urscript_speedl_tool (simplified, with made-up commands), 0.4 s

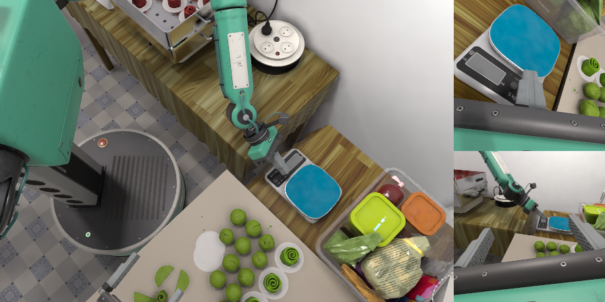R -142 658 -6, 57 7 82, 81 -23 -55, 110. L 160 850 274, 60 59 -54, -41 -36 -84, 0. Camera 906, 0 93 36, 100 0 0

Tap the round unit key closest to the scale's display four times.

right: speedl(in_tool([-0.001, 0.001, 0.000, 0.00, 0.00, 0.00]), a=5)
right: rq_move(0)
left: speedl(in_tool([-0.044, -0.021, 0.035, 0.00, 0.00, 0.00]), a=5)
left: rq_move(254)
